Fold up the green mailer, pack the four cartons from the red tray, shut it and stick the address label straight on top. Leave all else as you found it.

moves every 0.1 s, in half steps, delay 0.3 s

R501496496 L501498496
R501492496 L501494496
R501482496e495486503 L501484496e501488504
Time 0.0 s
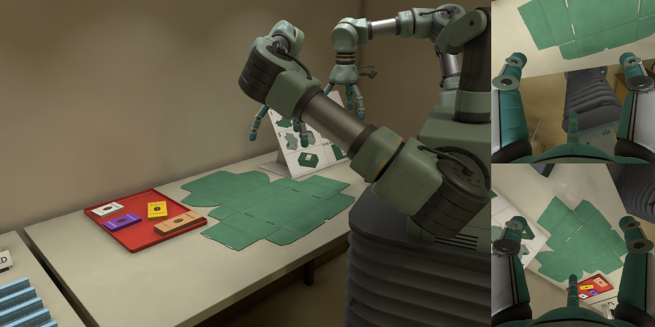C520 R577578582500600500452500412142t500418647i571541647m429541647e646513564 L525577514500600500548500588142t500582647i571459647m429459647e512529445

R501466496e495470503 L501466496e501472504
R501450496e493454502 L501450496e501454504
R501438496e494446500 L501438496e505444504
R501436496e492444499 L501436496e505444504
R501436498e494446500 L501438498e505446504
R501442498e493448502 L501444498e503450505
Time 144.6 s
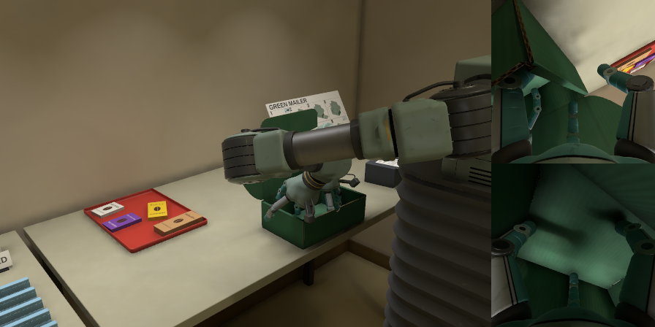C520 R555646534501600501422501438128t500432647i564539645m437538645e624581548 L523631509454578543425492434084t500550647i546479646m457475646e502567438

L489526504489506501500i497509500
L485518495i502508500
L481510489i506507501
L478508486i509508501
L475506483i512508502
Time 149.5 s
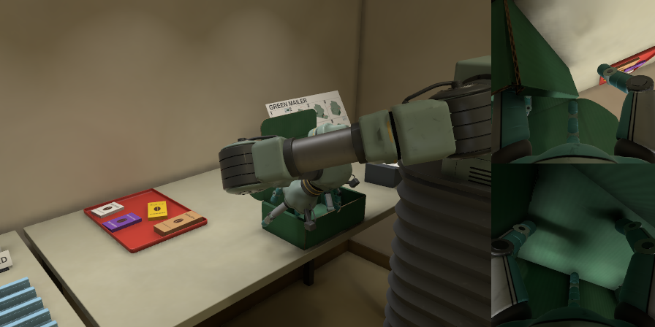C520 R555646534500600501422501437129t500431647i565537645m439539645e623581547 L520632506451574546432501426083t500550647i545482646m457475646e500570432

Li490518495
Li490517496
Li491516496
Li493517496
Li493516496
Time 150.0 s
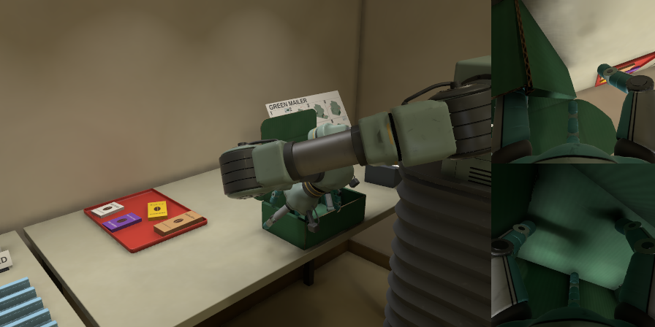C520 R555646534500600501422501438129t500431646i565537645m439539645e623581547 L521632504450574546437505422081t500550647i542482646m457475646e501572431

L494504495i493515497
L494510495i494514497
L494516495i494513497
L494522495i495512498
L493524496i497510499
L491526495496500502500i499508500
L490530497i501507500
L490534497i502506501m504501501
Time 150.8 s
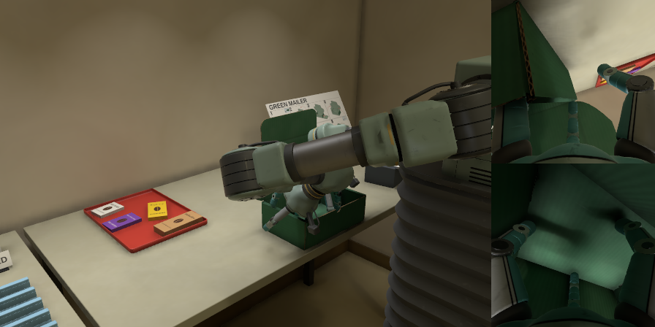C520 R555646534500600501422501437129t500431646i565537645m439539645e623581547 L521633504450574546437505423080t500550647i539481645m456475646e501572431

L490532497i503506501m506503501
L491528498493500499500i504505501m509504502
L493524496i504504500m512505502
Li505503500m514505502
Lm516506502
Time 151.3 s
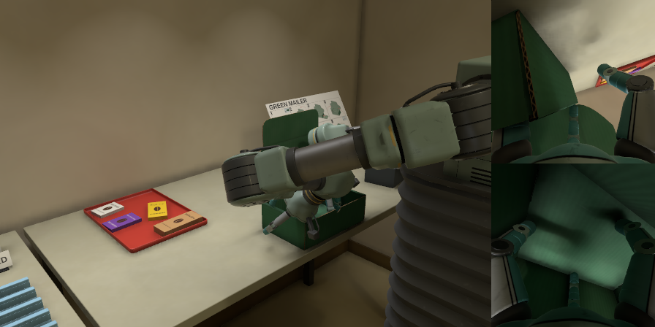C520 R555646534500600501422501437128t500431646i565537645m438539645e623581547 L521636504449572547437506423085t500550647i538480646m449472645e502575430

Li505502500m517507502
R510532506 L494528495i504501500m519508502
R510546506e513534498 L495542496i504500500m520509502e501514508
R510566506e513554498 L495562496m521509501e501532508
R510590506e512574495 L495584496i502500500m523510501e502552507
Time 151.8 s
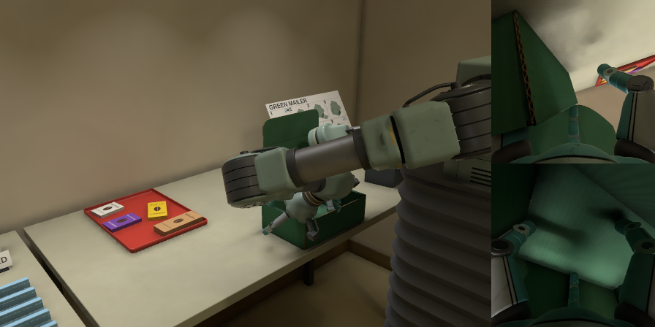C520 R555646534500600501422501437128t500431646i565537645m439538645e623581547 L520636504449571548436507423088t500550647i542479647m449471645e502575429

R512612508e515588492 L494602495i501499500m527511501e505564507
R493506508498500499500e501496498 L496498505498500499500m533513501e500492500
Li501498500m538514501e500492500
Li501497500m539515500
Ri496499501 Li499497500m534513497
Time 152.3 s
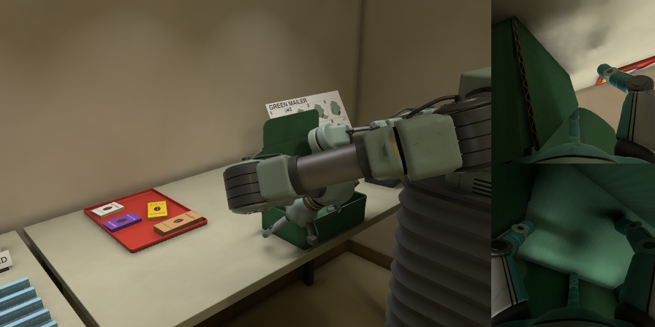C520 R555646534500600501422500437129t500429646i565536644m438537645e622584548 L520638505448570550436508423094t500550647i545479647m441470644e501578430

R506508500 L504514493i498498500m532512496
L504516493490500497500m531512495
Lm530512494
hold
Lm530512494
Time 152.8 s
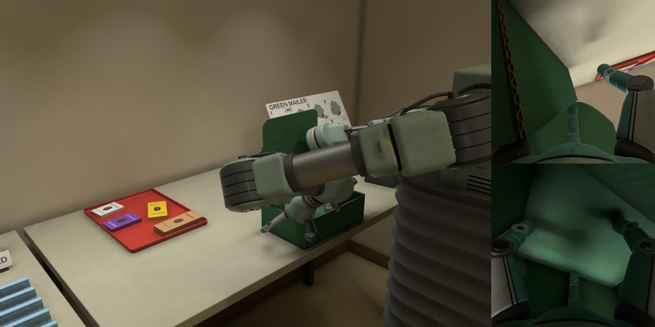C520 R553646534499600500422500437125t500429646i563535646m442536646e622583548 L519635506447567552436509424086t500550647i545475647m454474648e501577429

Lm530512493
R503506500500502503500t500507501i490495502m506494501 L505514491487500494500
R500498500502500513500t500517501i479489502m517488501 L505500491475500492500
R497490500505498522500t500527500i466481500m530481499 L503492490468502491500
R493486502508496531500t500531499i462479497m531482496 L505492491472502492500m529513493
R489484501508496533500t500527496i469482493m526485493 Lm527511493
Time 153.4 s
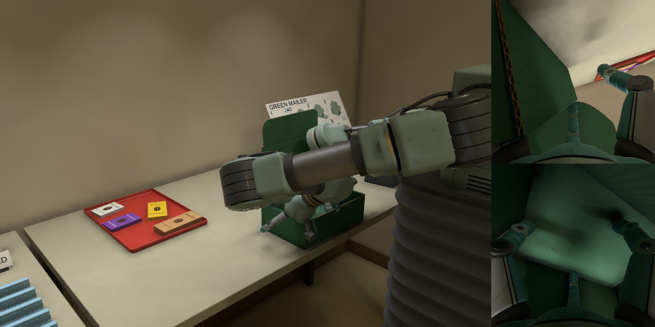C520 R553646534499600500423500437124t500429646i563535646m442535646e623583548 L519635506447567552436508424085t500550647i544475647m456474647e501577430

R486478501508496533500t500522495i479488492m519489492 Lm524509494
R480476504509498529500t500489501i518511503m481511503 L502512494m521507495
R483484504506498518500t500482503 L501512496493500496500m519506496
Ri522513504 Lm518505496
Lm516504497
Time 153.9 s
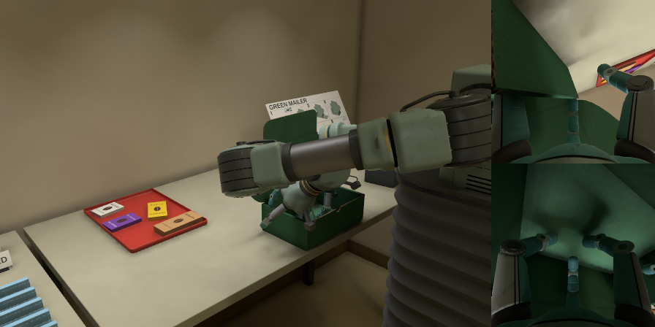C520 R551643535480598505425488435034t500468644i519511641m481511641e630586551 L519632506449574544436501423079t500550647i544475647m463479646e500572432

Lm515504498
Rm496502500 L500498500500500500500m513503499
R501498498m496502500 Lm512502499
R501498498m496502500 Lm510501499
Rm496501500 Lm506501500
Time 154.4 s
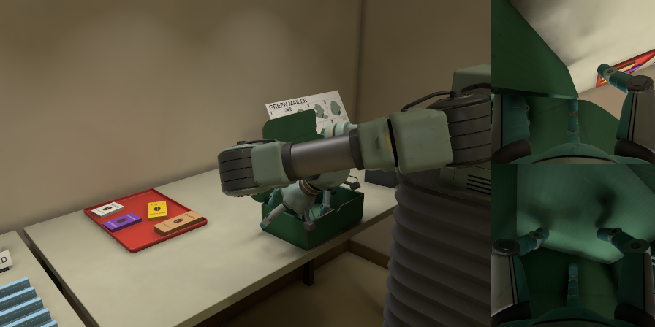C520 R549641536472596507427484434081t500450647i542525647m460524647e632587551 L519632506449575543436501423079t500550647i544475647m464479645e500571433

Lm503500500
R500498500 L504504498m501499500
R493496505 L500512500m499499501
R481496513500498503500m499500499 L496518505m497498501
R464494527 L479518519m497498501
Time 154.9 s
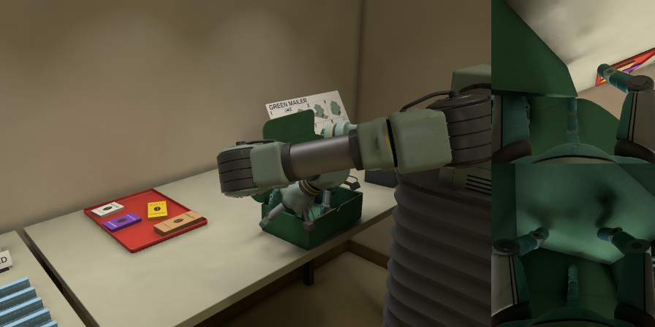C520 R549641536472596507427484434084t500450647i543525646m456525647e632587551 L518632506449574544436501423077t500550647i544475647m467478646e500571432

R450496539m500500499 L464514532m498498500
R440496549 L449508544i500501500m500498500
R440496549 L447506547
R449496541m499500501 L455504540m502498501
R464496530 L470502529496500499500i501502500
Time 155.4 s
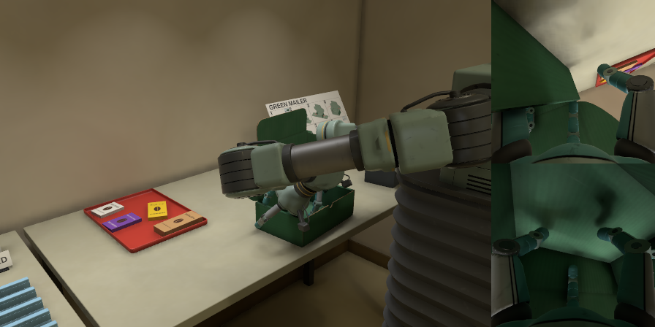C520 R542641541471596507428483433084t500450647i543525646m456525646e629586550 L514634509449574544436501423083t500550647i543474647m458477646e500572432

R483496514m501500501 L484496518m499500500
hold
Li499499500
Lm499500500
R503498500
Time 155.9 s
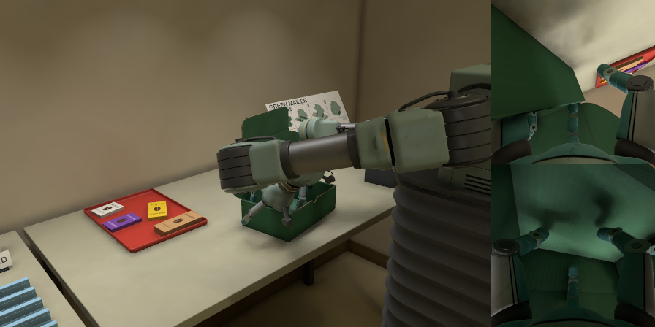C520 R533641548472596506428483433084t500450647i543525646m456525647e621584546 L506635516449575543436500423083t500550647i544476647m458475647e500570434

R501496498500498500500 L503496497500498500500
R503486490500490500500 L509486492500490500500
R506472481500480500500 L515474489500482500500
R508456478500476500500 L519460490497480497500
R508442481500476500500 L515450495494486495500
R506424487 L509434502488500487500
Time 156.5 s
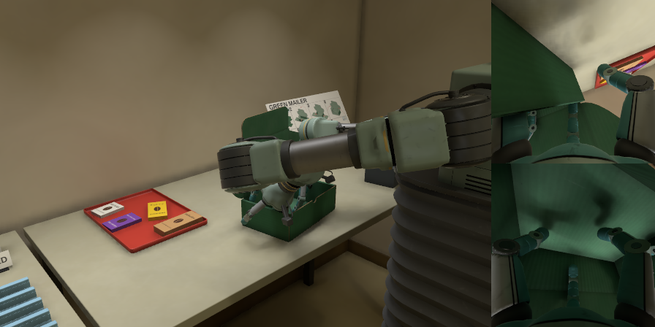C520 R533640548471596506429483432084t500450647i543525646m457525647e620584546 L506635516448575542437500422084t500550647i543474647m457475647e500570435

R505406494500492500500 L500422503483514480500
R505394497 L490422487485516474500
R511392499 L483436462488508471500
R533404502 L473460427492492472500
R557420507 L466476402495480472500
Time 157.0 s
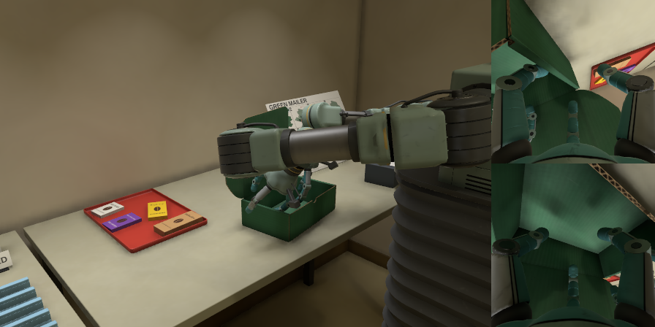C520 R534628544471596502439483423084t500450647i543525646m457525647e621577550 L508624515451580534442499419084t500550647i543474647m457475647e500562437

R590440512 L457490394497474473500
R613456516 L449498403497472473500
R629468516 L428508433495476475500
R633476514500500500500 L409518464497478476500
R635486508500498503500 L392526491498480477500
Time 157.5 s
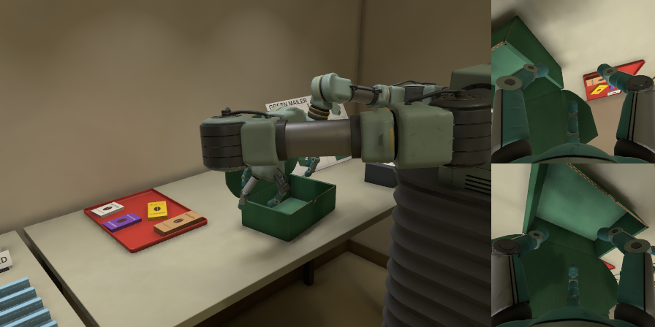C520 R542609545471596503439483422084t500450647i543525646m457525647e627565557 L502616500468591527446506416084t500550647i543474647m457475647e494554420

R635494503502498507500e635512521 L388528504499482480500
R637502497502498510500e641520511 L420520505499488486500
R639504495502498510500e649520501 L459508502
R639506495502498510500
R640506494502498510500
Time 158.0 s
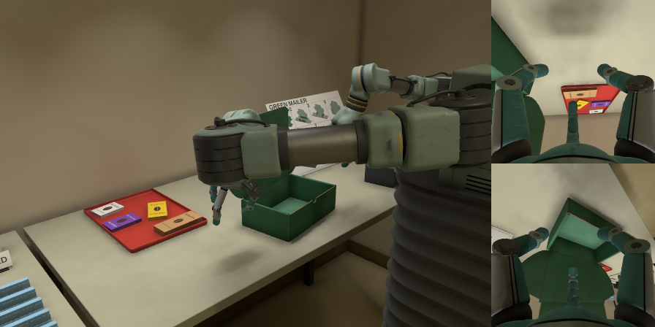C520 R569604548468595503440483422084t500450647i543525646m457525647e654562565 L483620492481596521463513408084t500550647i543474647m457475647e493555409

R637506494504498511500 L503496500
R636506493502498510500
R634506494498496509500
R634506494492494509500
R636506495489492509500
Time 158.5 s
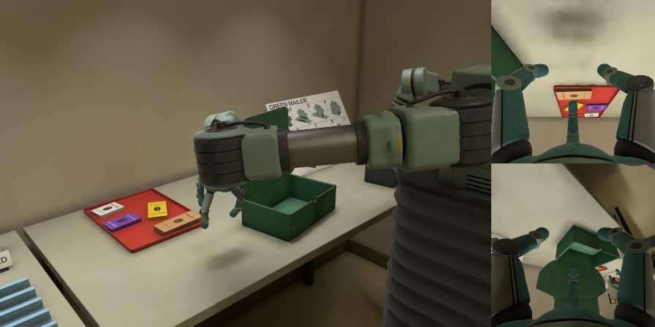C520 R599605547461592505442479421084t500450647i543525646m457525647e688565563 L478621492484597520465514407084t500550647i543474647m457475647e493556410

R630506496490492512500
R592502497
hold
hold
R498498499
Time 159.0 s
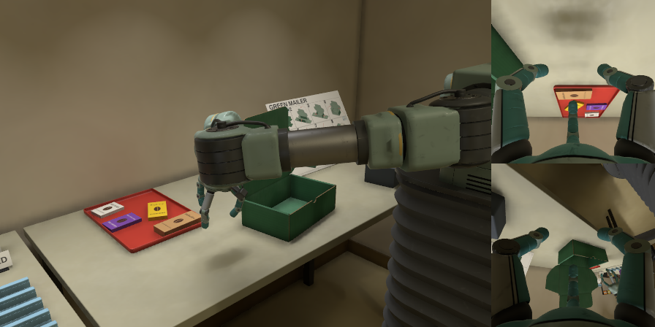C520 R627607546454589499448472420084t500450647i543525646m457525647e725553546 L478621492483596520465514407084t500550647i543474647m457475647e493556410

hold
hold
hold
R502496494 L502496494
hold
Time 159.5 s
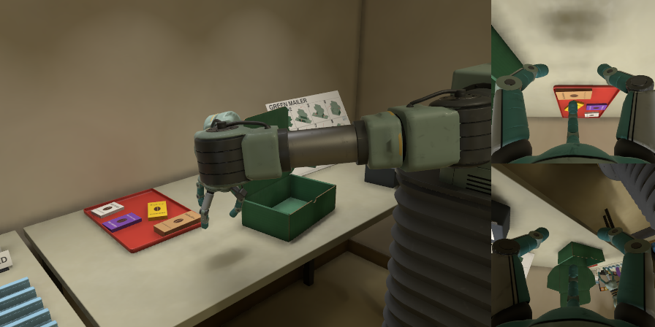C520 R633608546452588497449469420084t500450647i543525646m457525647e731548541 L478622493483597520465513407084t500550647i543474647m457475647e493556410

R501498496
L500498497
hold
hold
hold
B503503500
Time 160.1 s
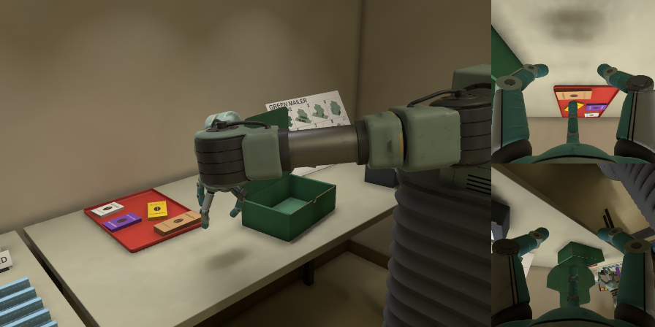C520 R633607545452588497449470420084t500450647i543525646m457525647e731548540 L478621492483596520465514407084t500550647i543474647m457475647e493556410

B511510500
B522521499
B532531499
B539538499
B542540499
B541539499
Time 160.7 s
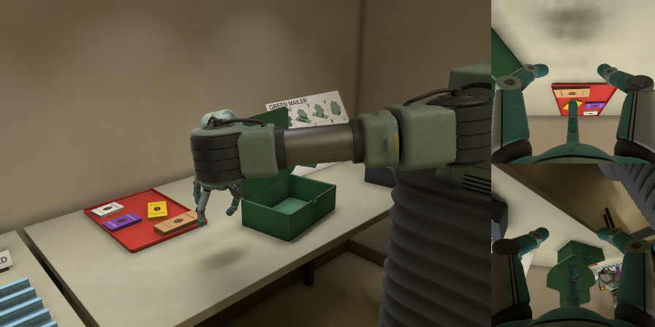C520 R631607546451587497449469420084t500450647i543525646m457525647e725548541 L476620492483596520465513407084t500550647i543474647m457475647e487557411

B536534499
B528527499
B516516500
hold
hold
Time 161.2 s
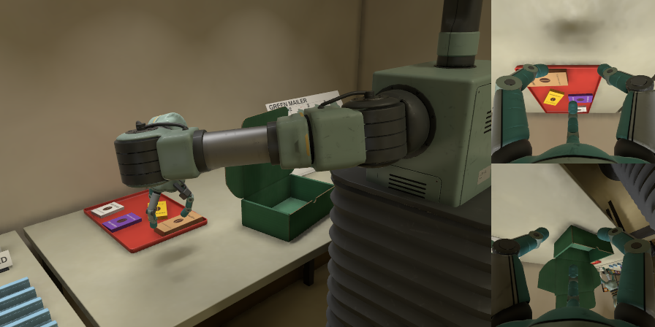C520 R598607549453588497448470420084t500450647i543525646m457525647e698547543 L443622496484597520465514407084t500550647i543474647m457475647e459556414

hold
hold
hold
hold
hold
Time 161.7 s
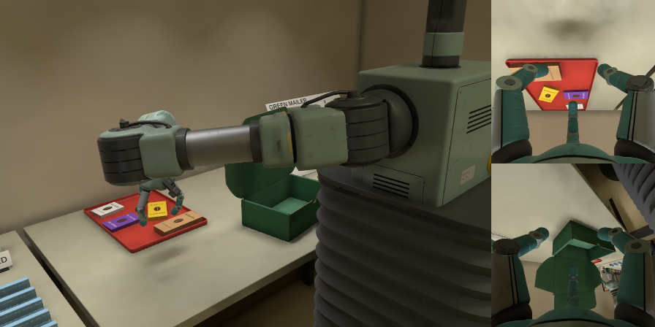C520 R595607549452588498449470420084t500450647i543525646m457525647e693547543 L440620496483596521465514407084t500550647i543474647m457475647e453556414

hold
hold
hold
hold
hold
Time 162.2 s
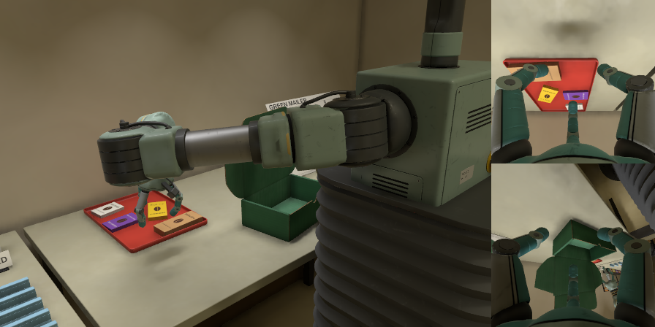C520 R593607549452588497449470420084t500450647i543525646m457525647e692547544 L438622497484597520465514407084t500550647i543474647m457475647e453556414

L490508505t500498500i498502500m502502500
L482518511t500489500i491506500m509506500
L476526516t500488500i490506500m510506500
L472528518502500501500t500488500i490506500m511506500
L472528518t500489500i490506500m510506500
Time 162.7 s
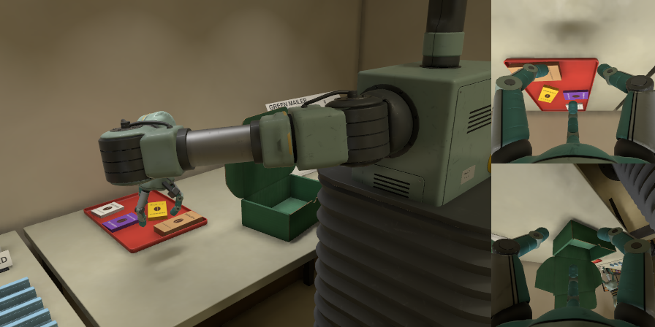C520 R594607549452588497449470420084t500450647i543525646m457525647e692548544 L438622497483596520465514407083t500550647i543475647m457475647e453557415

L472528518t500496499i495503499m505503499
L473528516t500488496i485509495m515508495
L473528516502498501500t500498499i498501499m503502499
L473530516t500491498i490506497m510506497
L474528518t500503502i504498502m496498502
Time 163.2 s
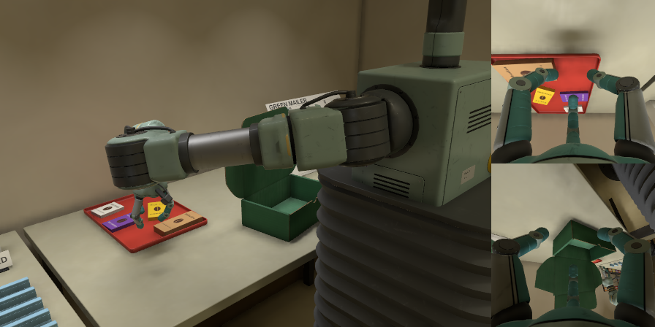C520 R594607549452588497449470420084t500450647i543525646m457525647e692547544 L433628501483596521465514407050t500532647i529483647m472484647e454561420

L481532513t500498500i496502499m504502499
L490536505t500504502i505497502m494497502
L498540499t500503501
L501538496
L503534497i502499501
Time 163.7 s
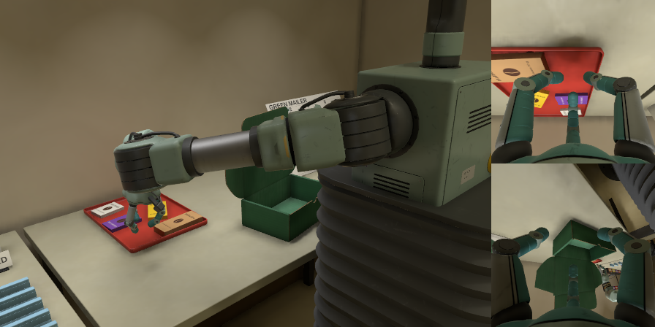C520 R594607549452588497449470420084t500450647i543525646m457525647e692547544 L427635505483596521466514407036t500527645i522487645m479488645e456565426

L503526497
L501522498
L503518497
L503512497
hold
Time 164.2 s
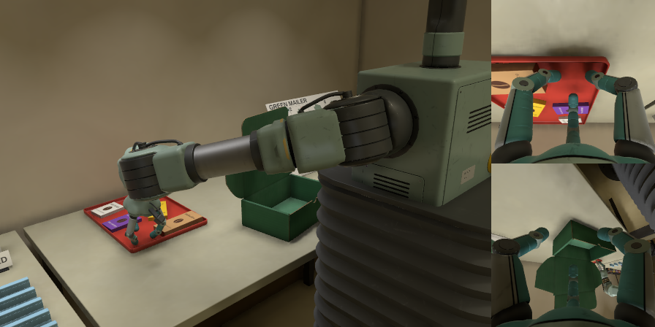C520 R594607549452588497449470420084t500450647i543525646m457525647e692547544 L427643505483596521466514407044t500530646i526485646m474486646e457569427

L501512498500500500500t500501501
hold
hold
L505512491i501500501
L510512485t500502501
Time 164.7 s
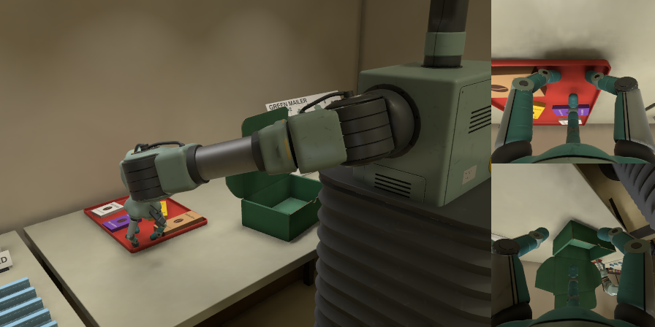C520 R594607549452588497449469420084t500450647i543525646m457525647e692548544 L427644505482596521466514407043t500529646i525485646m474486646e458570427

L521512473500500497500
L532512459
L546512442497500497500t500504502i504501501
L557510430495500496500t500505502
L566510419t500506503i506502502
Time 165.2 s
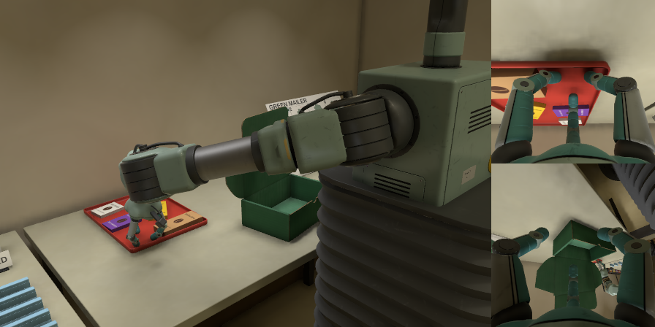C520 R594608549452588497449469420084t500450647i543525646m457525647e692548544 L428644504482596521465514407041t500527646i523484646m474486646e457570426

L572512412495500493500t500507503i507502502
L579512404495500493500
L583512400495500493500t500508502i507501501e499488421
L585514397494500495500i508501501
L585514397494500495500t500508502
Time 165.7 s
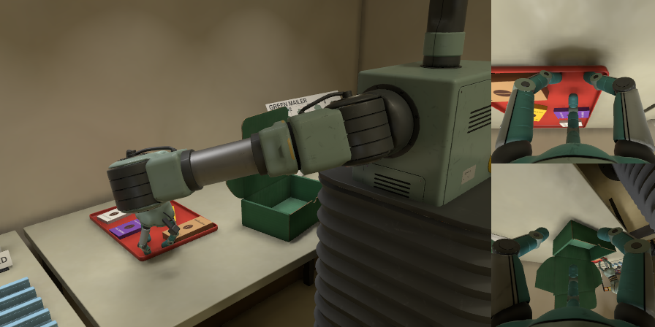C520 R594607549452588497449469420084t500450647i543525646m457525647e692548544 L437644493483597519466513407040t500527646i523485646m474486646e455569412

L584514398494500492500t500508502i508500501
L581512401494500492500t500508502i509500501
L575512409t500509502
L568512416497500495500i509500502
L558512429497500495500i508499502
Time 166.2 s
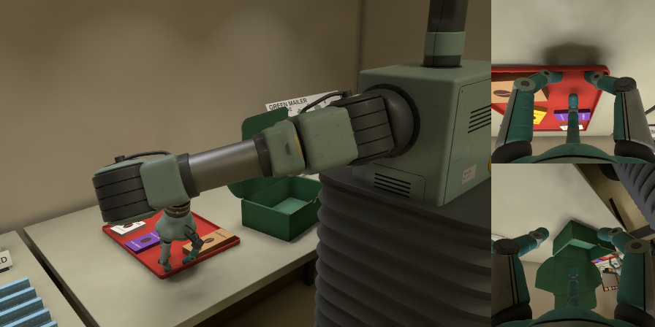C520 R594607549452588497449469420084t500450647i543525646m457525647e692548544 L456644472486598516466510406041t500528646i524486646m474486646e456566396

L549512439i508498502
L536512455
L526512467497500497500
L517512477t500509502i508497502
Lt500509503
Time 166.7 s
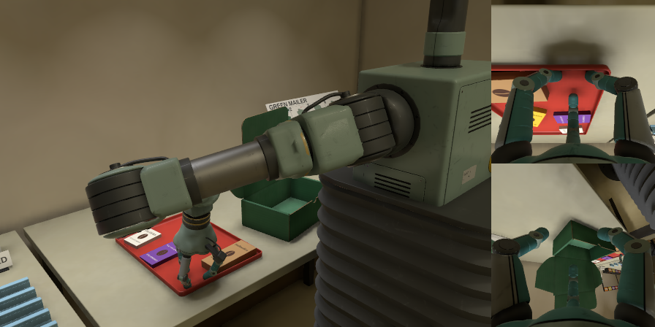C520 R594607549452588497449469420084t500450647i543525646m457525647e692548544 L469644456489598513467508406043t500530646i526487646m474486646e458564384

Li509497503
Li509497503
hold
L505510491t500512502i513494502m496497500
L502500494t500523501i522489501m489493500
L500486497t500534499i532483499m482490500
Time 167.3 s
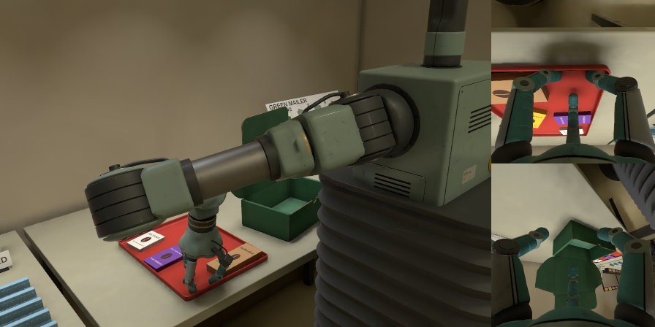C520 R594607549452588497449469420084t500450647i543525646m457525647e692548544 L472644453489599512466507406043t500530647i525486646m474486646e459564382

L496470502t500541495i540480495m479488500
L491452511t500528495i533483493
L491446532500492497500i508495498
L493452557500482494500t500496501i490504502
L499470588497466492500t500486503i485507504
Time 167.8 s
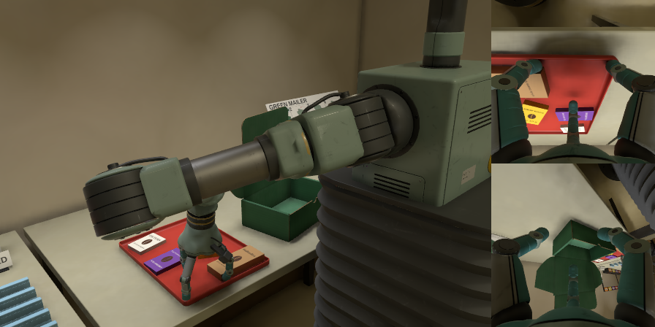C520 R594607549452588497449470420084t500450647i543525646m457525647e692548544 L471642453490599511467507406109t500568645i559468645m455474647e458563382

L502486612495456488500t500485503
L504498625493448486500t500490502i494502501
L505500630492446488500
L506502629491446489500
L506500623491448489500
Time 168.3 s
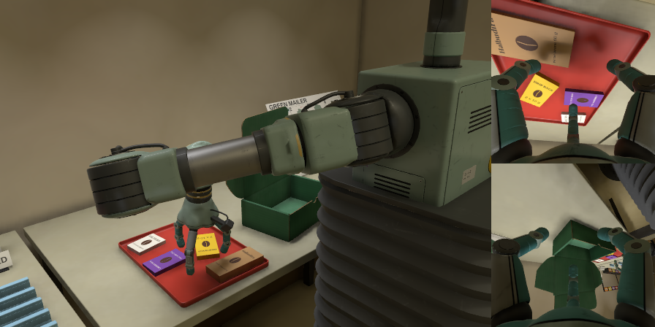C520 R594607549452588497449470420084t500450647i543525646m457525647e692548544 L470635469494600508487507401105t500562646i553470646m450471646e455562395

L507500585494464492500
L503498542
L502498510
hold
L500498497502500501500
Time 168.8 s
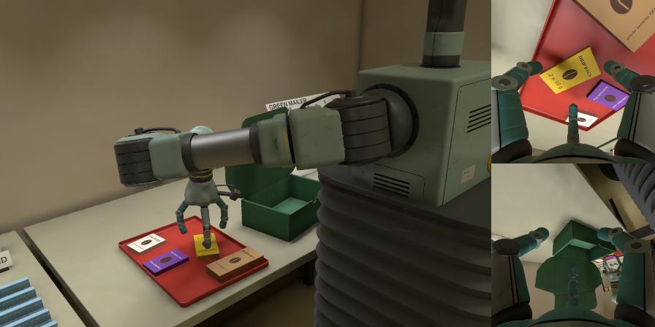C520 R594608549452588497449469420084t500450647i543525646m457525647e692547544 L472636494500600500522499402102t500559647i551470646m450471646e455562425

L500498497
hold
L501500493i496503500m504502500
L502510476500504500500t500492500i489507500m511506500
L504524459500508500500t500491500
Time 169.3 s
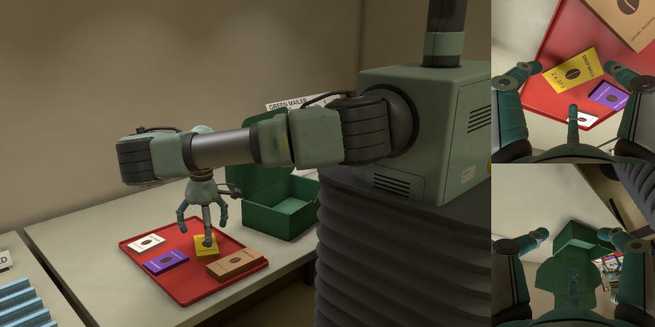C520 R594607549452588497449470420084t500450647i543525646m457525647e692547544 L472636494500600500523500403102t500559647i551470646m450471646e456562427

L504536461t500491500i489506500m511506500
L504540477t500493500i490506500m510506500
L501538493t500494500i490506500m510506500
L498532499t500489500i490506500m510506500
L500520500t500488500i496502500m504502500
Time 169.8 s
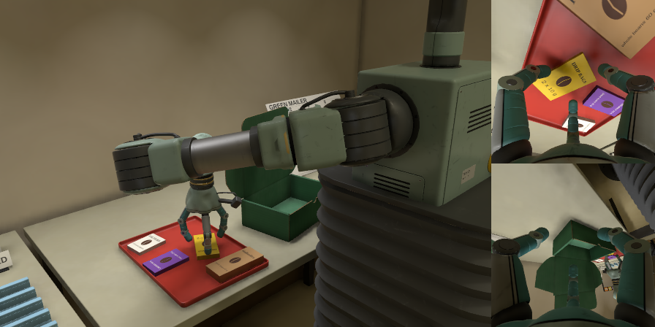C520 R594607549452588497449469420084t500450647i543525646m457525647e692547544 L472640489500600500520500402077t500550647i539477646m462478647e455564423

L500516494t500488500i500498501m500498500
Lt500499499i496500500m506501499
Lt500497498i490504498m511505497
Li486507497m514507497
Lt500496499i485505497m514505497
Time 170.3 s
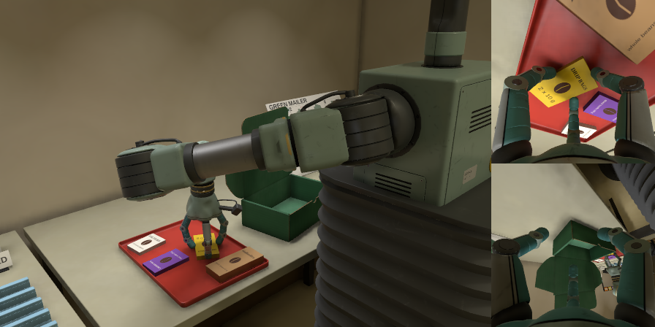C520 R594607549452588497449469420084t500450647i543525646m457525647e692547544 L472644489500600501520501402062t500539647i534482646m466482647e456567422

Lt500495499i485503497m514504497
Lt500494499i484503497m515503497
hold
hold
Lm515503497
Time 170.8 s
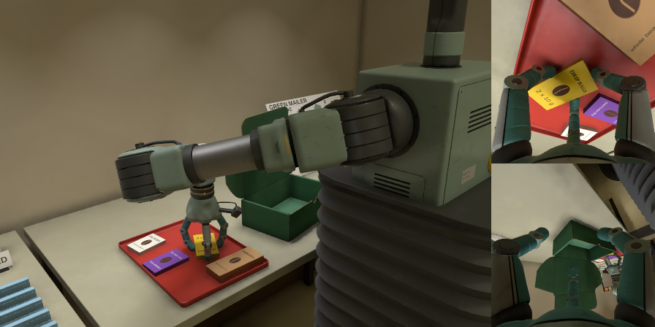C520 R594607549452588497449469420084t500450647i543525646m457525647e692547544 L472645489500600500520500402060t500539646i535483646m467484646e456568422

hold
Li484503497
Lm516502497
Lt500496499
hold
Li483503496
L500498497
L500474497i483502496
L503448497t500497499
L517422504500506500500
L539412510500514500500m517502496
L574420521500528500500t500498500
L600434530500540500500
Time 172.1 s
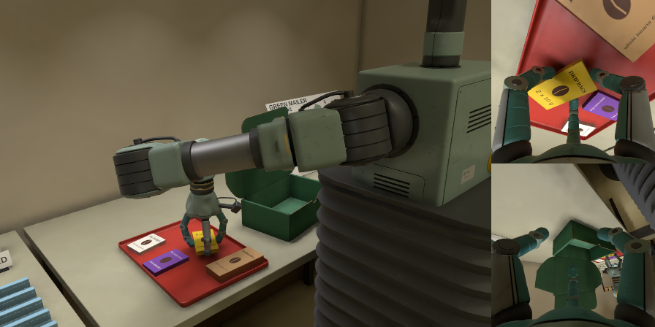C520 R594607549452588497449469420084t500450647i543525646m457525647e692548544 L472640489500600500520500402060t500537646i534481646m466482647e456566422

L619448536500546500500
L622456541500550500500
L619464551498548499500
L610472565498548499500
L600482583500546500500
